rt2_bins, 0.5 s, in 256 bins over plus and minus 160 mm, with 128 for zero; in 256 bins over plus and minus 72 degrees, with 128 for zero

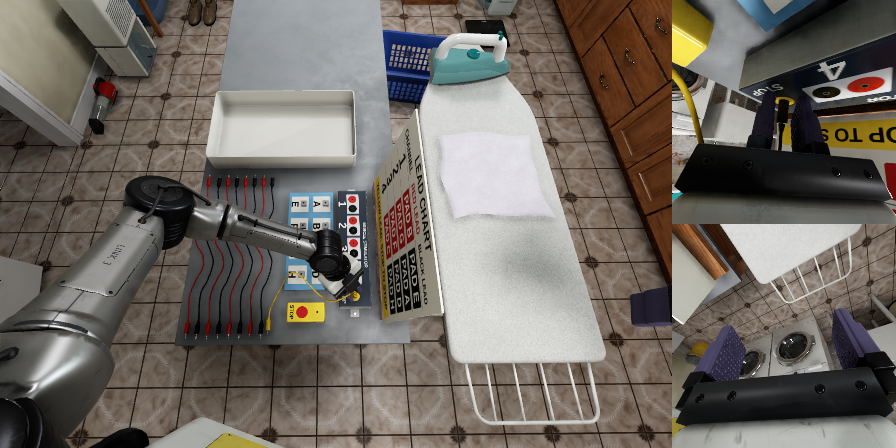R 355 -375 477, 0 0 -100, 0 -100 0, 94. L 341 16 63, -23 -44 -87, 88 -47 0, 20. Head 17 69. Camera 213 17 849, 34 11 -93, 30 -96 0

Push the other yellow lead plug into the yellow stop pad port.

0 128 128 128 128 128 128 0 135 143 165 131 130 131 199 128 128
